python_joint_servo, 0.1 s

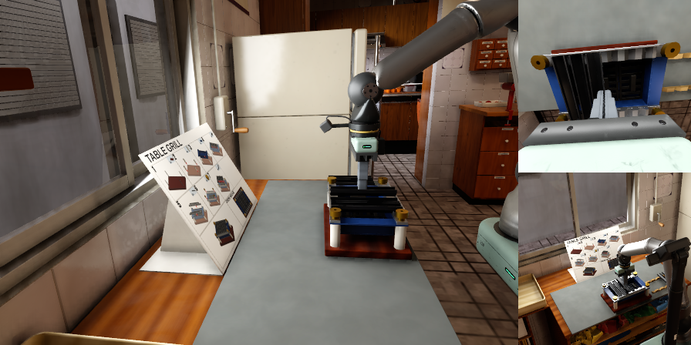R joints -4 10 6 112 -1 58 10, 465 64 136, 0 0 -100, 0 -100 0, 2. Torso joints 480. Base. Camera 568 865 410, 17 -94 -29, -98 -17 -5
arm.servo_j([-0.061, 0.179, 0.097, 1.948, -0.019, 1.021, 0.168])
arm.gripper.move(0.002)
torso.move(0.480)
base.move(0.000, 0.000, 0.000)

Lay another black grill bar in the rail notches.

arm.servo_j([-0.062, 0.189, 0.096, 1.962, -0.020, 0.995, 0.169])
arm.gripper.move(0.000)
